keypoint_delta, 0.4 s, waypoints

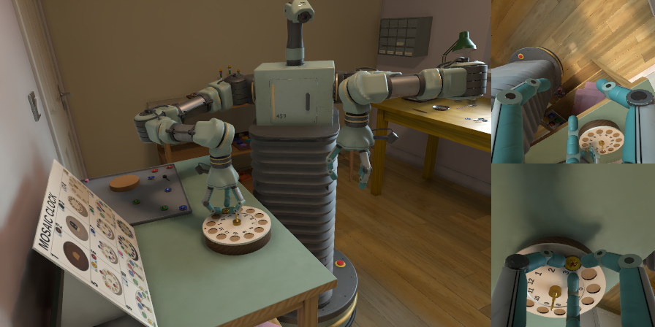R -92 526 895, 0 100 0, 91 -1 42, 27, tips 0 -21 133, 18 11 133, -19 11 133. L 267 421 861, 0 100 0, 24 0 -97, 80, tips 0 48 147, 42 -24 147, -41 -24 146. Base. Camera 1368, -2 39 92, 100 6 0

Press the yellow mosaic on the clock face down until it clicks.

R500499499511499505490499495t500504500i495497500m506497500 L500500500501500495499500504t500500500i500500500m500501500 B500500500
